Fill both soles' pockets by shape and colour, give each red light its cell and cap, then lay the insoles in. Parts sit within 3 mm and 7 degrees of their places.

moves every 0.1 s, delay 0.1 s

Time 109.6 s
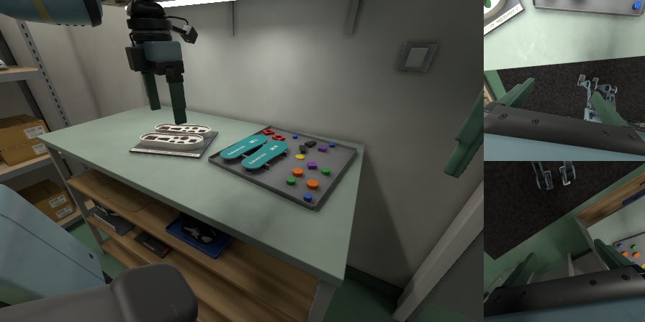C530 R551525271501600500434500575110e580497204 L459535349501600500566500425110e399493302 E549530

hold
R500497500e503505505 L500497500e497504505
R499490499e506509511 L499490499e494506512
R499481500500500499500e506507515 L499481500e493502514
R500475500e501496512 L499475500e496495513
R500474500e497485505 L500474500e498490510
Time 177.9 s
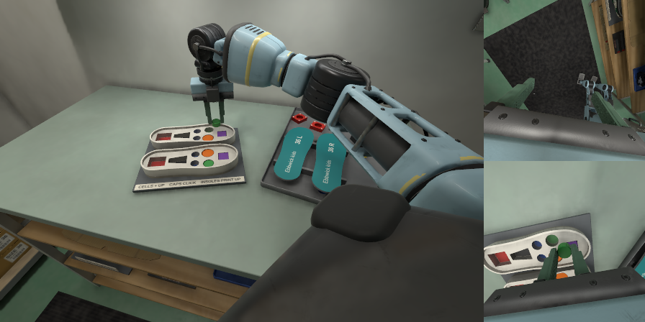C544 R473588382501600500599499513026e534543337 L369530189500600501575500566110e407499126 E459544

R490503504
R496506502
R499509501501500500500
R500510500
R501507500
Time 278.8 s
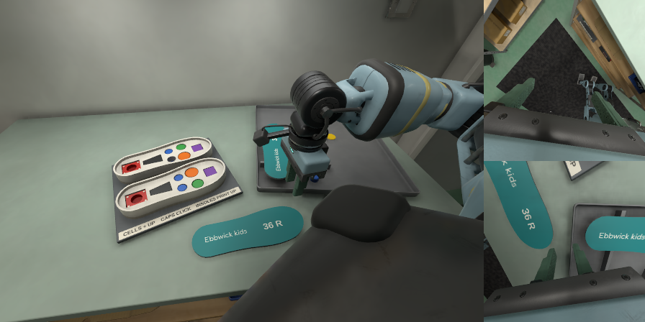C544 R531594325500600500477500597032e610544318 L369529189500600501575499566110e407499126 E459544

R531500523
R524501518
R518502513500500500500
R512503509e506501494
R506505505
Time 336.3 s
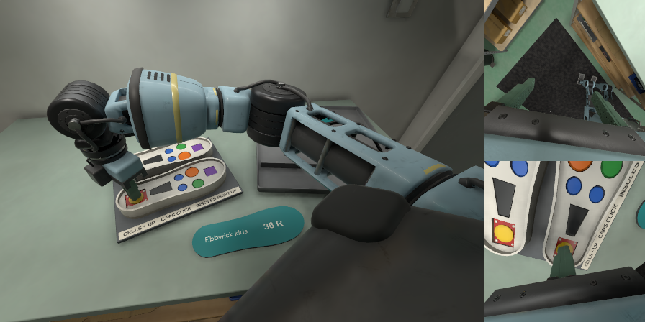C544 R436594315500600500584500446000e512548328 L369529189500600501575500566110e407499125 E459544

R510486508500502500540
R518492516500504500540
R526497523500505500540
R535499529500507500540
R541500533500508500527
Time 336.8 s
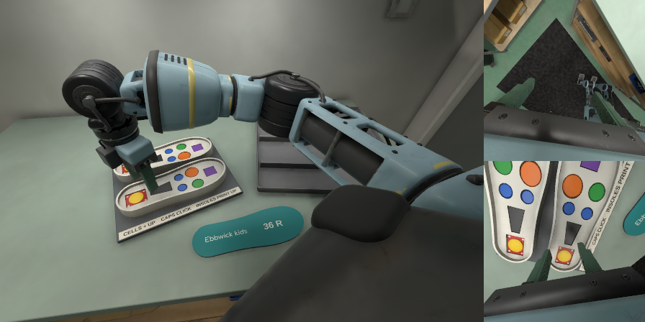C544 R445589323500600500580500441065e524547334 L369529189500600501575499566110e407499126 E459544

R543501535500508500500
R543501536500508500500
R543500536500509500500
R543500536500509500500
R542500536500508499500
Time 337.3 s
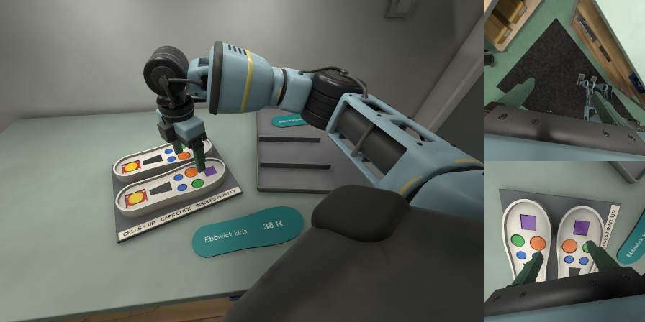C544 R468589342499600501570501428085e547548339 L369529189500600501575499566110e407499126 E459544

R542500536500508499500
R543500535500508500500e537496499
R543500535500508500500
R543500536500509500500
R542501536500509500500
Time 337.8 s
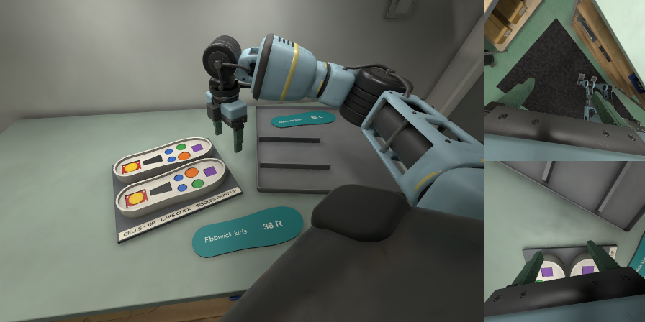C544 R491589362500600500558500419085e566548338 L369530189500600501575500566110e407499126 E459544

R542500536500508500500
R542500536500508500500
R543500536500508500500
R542500536500508500500
R542500536501509500500
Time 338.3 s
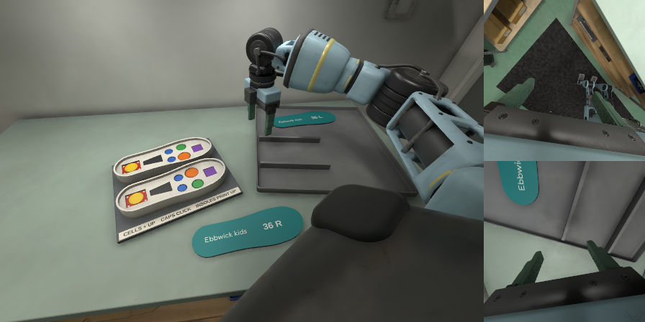C544 R514590382500600500545500411085e577547336 L369530189500600501575499566110e407499126 E459544

R543500536501509499500
R542499536500508499500
R541499535500508500500
R537500531501507500500
R531500527501506500500
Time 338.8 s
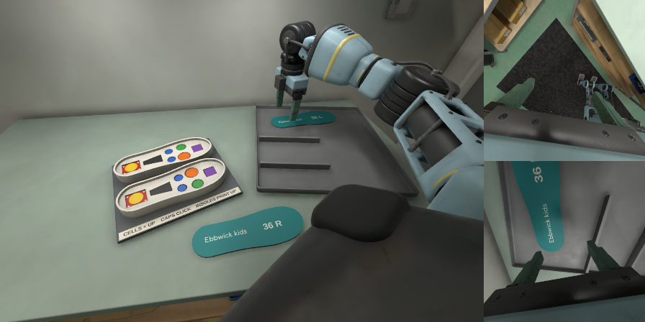C544 R537590401500600499530499405085e577546336 L369530189500600501575500566110e407499126 E459544

R523501521501505500500
R517502515501504500500
R510504509
R504505505
R501504502
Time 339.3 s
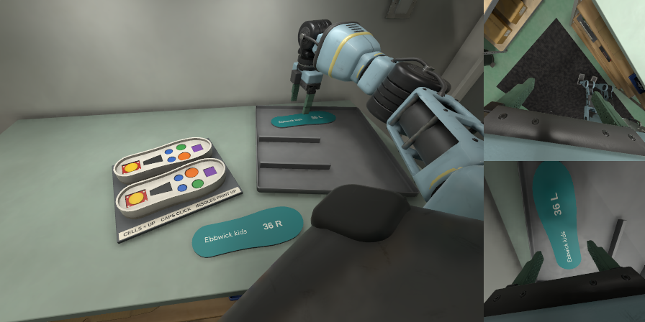C544 R547591409499600500524500403085e573545337 L369530189500600501575500566110e407499126 E459544

hold
hold
hold
hold
R501508500
R501515500
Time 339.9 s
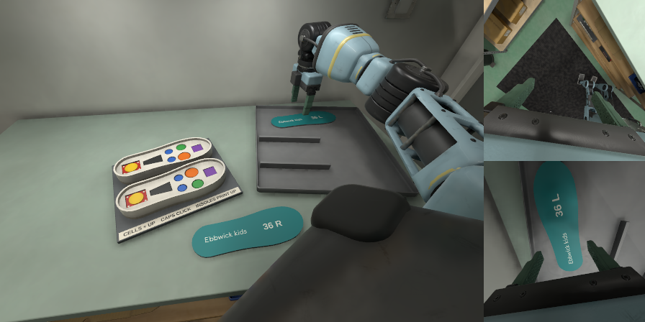C544 R547593410500600500524501403085e574546337 L369530189500600501575500566110e407499126 E459544

R502521501
R502524501500501500500
R501521500
R500514500
R500508500
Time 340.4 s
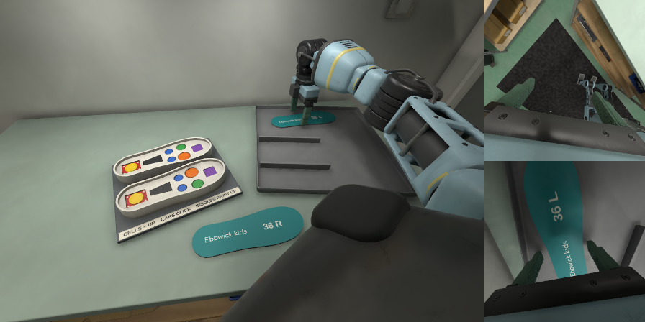C544 R547603410500600500523500403085e574550337 L369530189500600501575500566110e407499126 E459544

R500505500
R500503500
hold
hold
R500500500500500500479
hold
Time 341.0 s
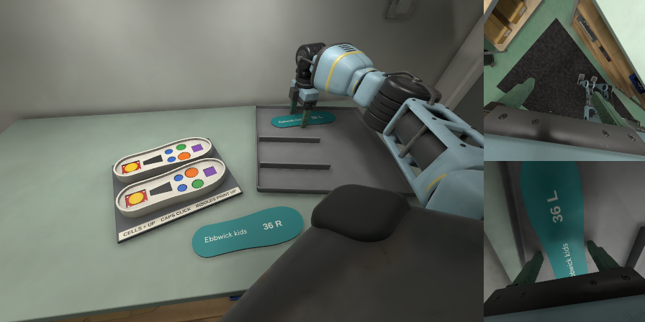C544 R547605410500600500523500403085e574551337 L369530189500600501575500566110e407499126 E459544

hold
hold
R500499500
R500494500500500500492
R499487499
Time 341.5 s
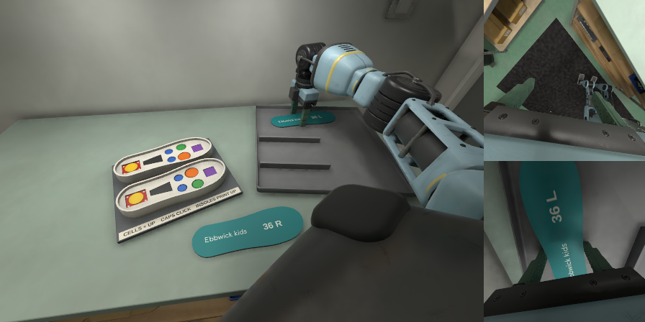C544 R547604410500600500523500403070e574550337 L369530189500600501575500566110e407499126 E459544

R496478498
R492472495500499499500e501487501
R482471490e502485500
R473474485499498500500e500490500
R463483479499497500500
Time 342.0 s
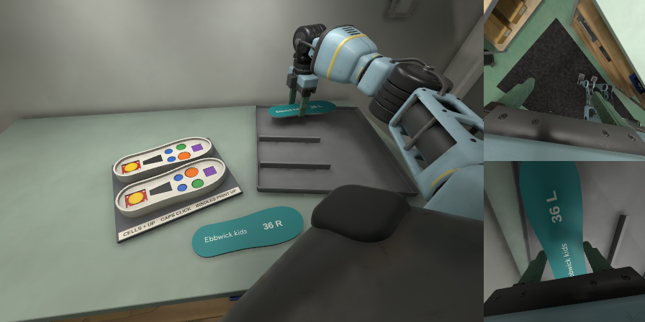C544 R540590406500600500525500403070e575544337 L369529189500600501575500566110e407499126 E459544

R456492475500497500500
R452499473500497500500
R452500474499497501500
R452500474499497500500
R452500473500497500500
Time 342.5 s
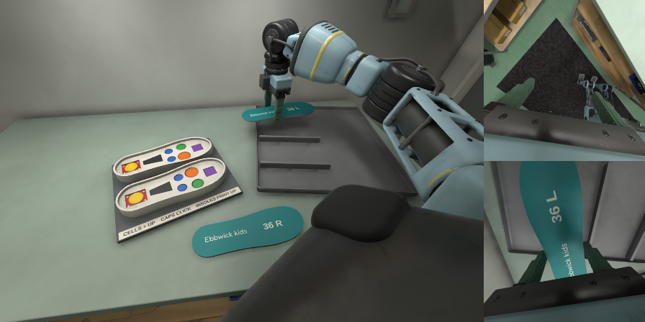C544 R516588392500600500530500405070e570545338 L369529189500600501575500566110e407499126 E459544

R452500473500497500500
R453500473500497500500
R452500473500497500500
R452500474499497500500e471499501
R452500474499497501500e469497501
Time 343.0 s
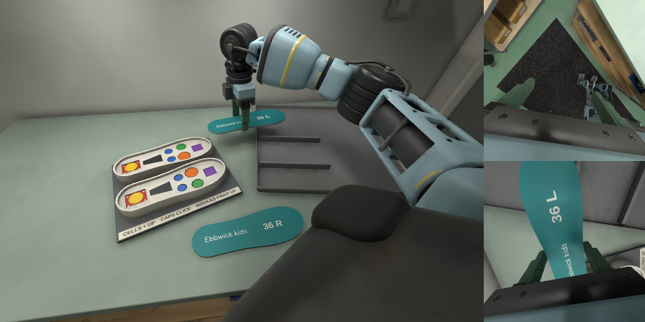C544 R490588377501600500535500406070e556546339 L369529189500600501575500566110e407499126 E459544

R453500474500497501500
R453501473500497500500
R452499474500497500500
R452500474500497500500
R453500474500497500500
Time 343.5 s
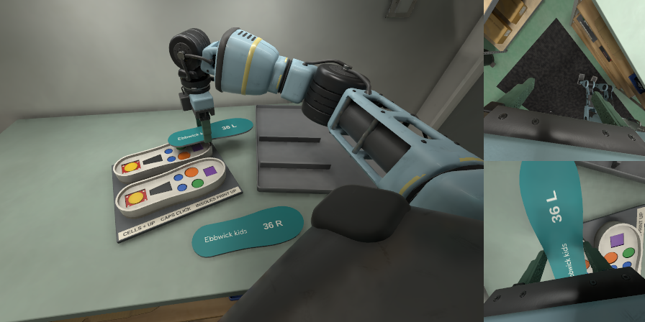C544 R464588362500600500540500409070e537546337 L369529189500600501575500566110e407499126 E459544

R455500475500497500500
R457500476
R463500479501498501500
R469500483501497501500
R477500488
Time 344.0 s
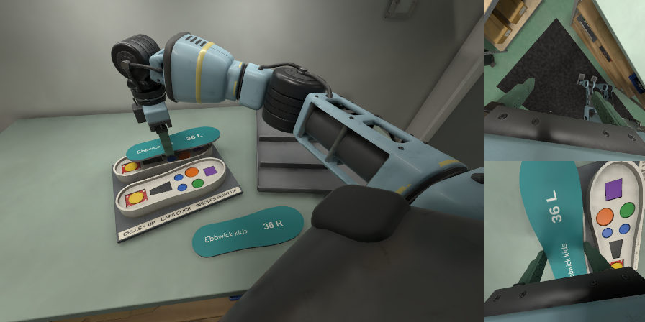C544 R443588350500600500545500411070e518545331 L369529189500600501575500566110e407499126 E459544

R483500491500499500500
R490503494
R495506497
R499509500
R500510500
